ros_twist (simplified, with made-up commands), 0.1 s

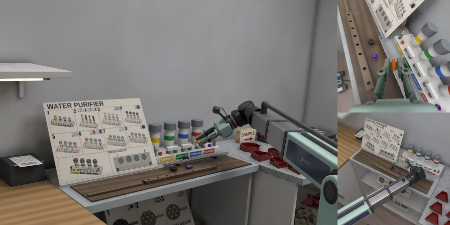R 787 -177 113, 52 63 -57, 85 -38 37, 17. Base. Camera -327 943 495, 75 -64 -17, -64 -77 6

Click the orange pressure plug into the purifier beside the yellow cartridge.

twist: {linear: {x: 0.086, y: 0.063, z: 0.072}, angular: {x: -1.06, y: -0.87, z: 1.12}}
gripper: {position: 0.000}
cmd_vel: {linear: {x: 0.000, y: 0.000}, angular: {z: 0.00}}
